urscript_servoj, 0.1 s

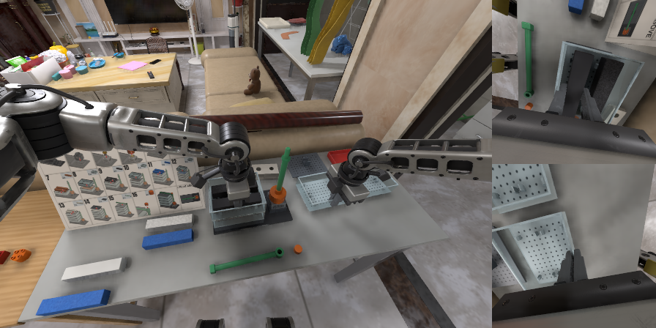R joints 82 55 -114 99 -100 61 -55, 415 -288 808, 0 0 -100, -98 -20 0, 3. L joints 85 17 -105 99 -98 74 4, 386 16 876, 0 0 -100, 99 16 0, 28. Torso joints 442. Base. Camera 119 -2 1314, 68 -2 -74, -3 -100 0
servoj([1.4291, 0.9663, -1.9907, 1.7228, -1.7497, 1.0569, -0.9529]) # right
rq_move(249) # right
servoj([1.4827, 0.2907, -1.8382, 1.7319, -1.7046, 1.2961, 0.0636]) # left
rq_move(190) # left
set_torso([0.442])
set_base([0.000, 0.000, 0.0000])

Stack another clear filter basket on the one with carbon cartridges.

servoj([1.4775, 0.9966, -1.9696, 1.7679, -1.7259, 1.1144, -0.9555]) # right
rq_move(255) # right
servoj([1.4798, 0.2902, -1.8405, 1.7297, -1.7073, 1.2929, 0.0621]) # left
rq_move(255) # left
